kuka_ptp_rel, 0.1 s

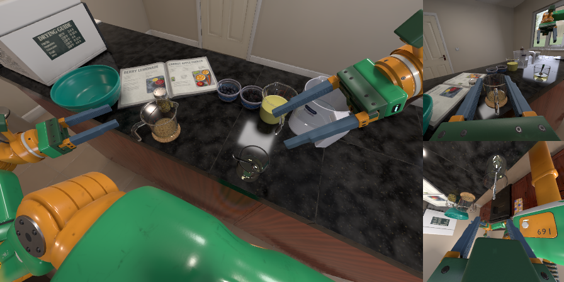R joints 120 29 -114 70 -11 87 -86, 332 -12 229, -40 67 -62, -85 -52 0, 60. L joints -44 30 79 93 138 -89 105, 238 377 156, 87 -49 -4, -49 -87 1, 50. Torso joints 904. Camera 114 32 459, 48 23 -85, 44 -90 0

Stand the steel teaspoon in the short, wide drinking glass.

END
